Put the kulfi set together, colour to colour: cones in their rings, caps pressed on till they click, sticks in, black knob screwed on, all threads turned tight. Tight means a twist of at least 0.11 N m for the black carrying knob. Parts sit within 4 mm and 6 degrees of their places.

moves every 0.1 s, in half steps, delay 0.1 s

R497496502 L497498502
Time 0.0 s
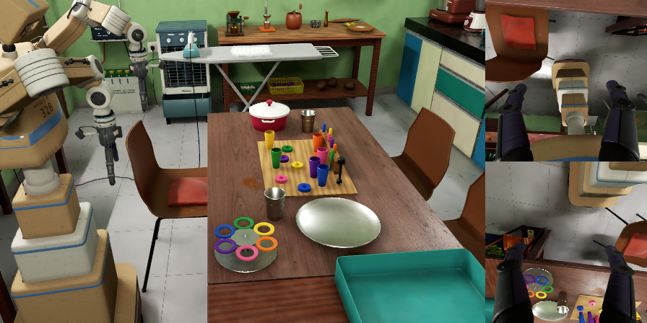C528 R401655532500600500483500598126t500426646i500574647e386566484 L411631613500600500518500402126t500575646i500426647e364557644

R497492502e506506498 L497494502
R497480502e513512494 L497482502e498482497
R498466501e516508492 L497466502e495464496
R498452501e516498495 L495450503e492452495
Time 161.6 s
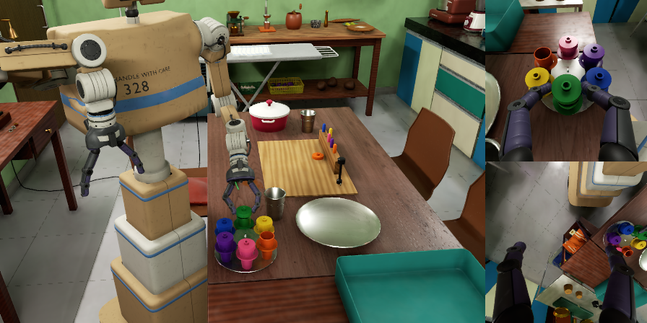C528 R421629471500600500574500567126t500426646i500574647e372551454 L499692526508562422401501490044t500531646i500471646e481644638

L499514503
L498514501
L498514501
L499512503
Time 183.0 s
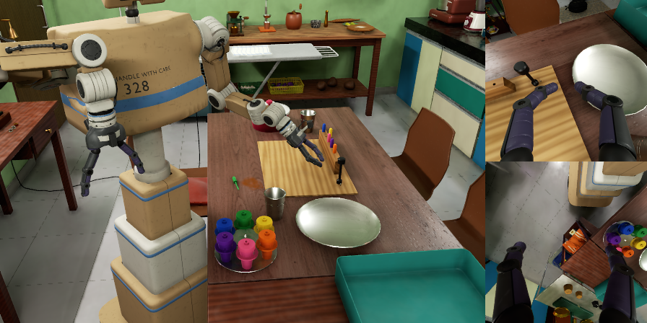C528 R421629471500600500574500567126t500426646i500574647e372551454 L569681588571566475471496405026t500522646i500479646e478640649

L539494604501464502500e505494511
L537496605501464502500e505496508
L537494605501464502500e509498503
L536494603501464502500e513498501
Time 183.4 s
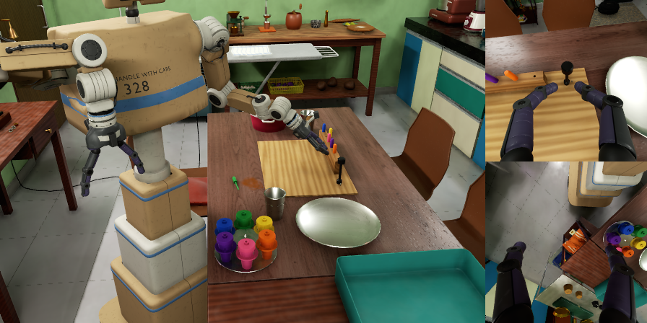C528 R421629471500600500574500567126t500426646i500574647e372551454 L577681609573568494495496400026t500522646i500479646e478639652

L533494602501464502500e518498498
L534494607502462503500e521500496
L532496608502462503500e526500495
L530498605501462502500e529498498
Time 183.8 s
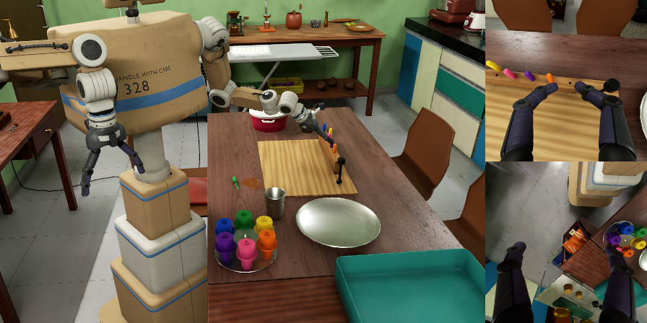C528 R421629471500600500574500567126t500426646i500574647e372551454 L585680631571569513521497402026t500522646i500479646e481639652

L528500606501464502500e533494500
L528502606502464503500e540494500
L524504603502464503500e545490499
L521506591501464502500e548488500
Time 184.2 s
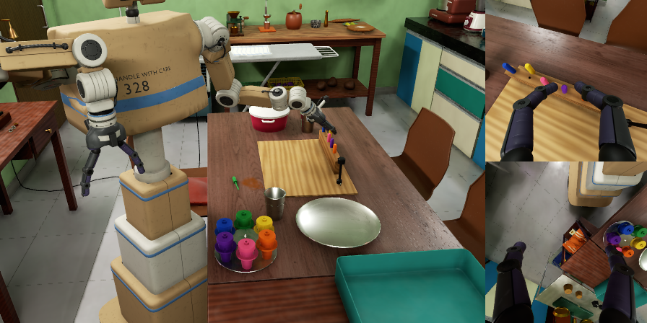C528 R421629471500600500574500567126t500426646i500574647e372551454 L591681653564571531545498411026t500522646i500479646e487638651

L519506581501464502500
L516508568501468502500
L513506561501476502500
L508508549501486502500
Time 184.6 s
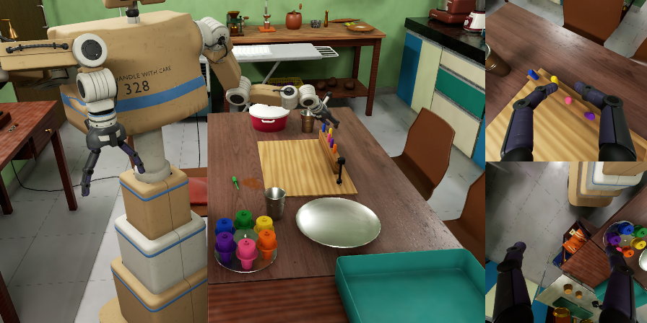C528 R421629471500600500574500567126t500426646i500574647e372551454 L595683671553572545566499425026t500522646i500479646e496636650

L505510537
L501504521
hold
L497496499
